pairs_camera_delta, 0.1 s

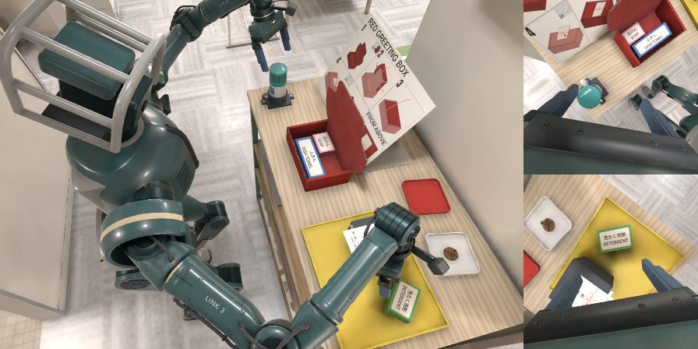R 296 215 744, 26 61 75, -46 76 -46, 106. L 44 -359 1002, 29 67 68, -58 69 -43, 110. Base. Camera 878, -2 -54 -84

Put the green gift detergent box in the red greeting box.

R: position x=+17 y=+18 z=-15 rotation rx=-0.3 ry=+1.2 rz=+2.6 | L: position x=+0 y=+0 z=+0 | base forward=+0 left=+0 turn_left=+0.0
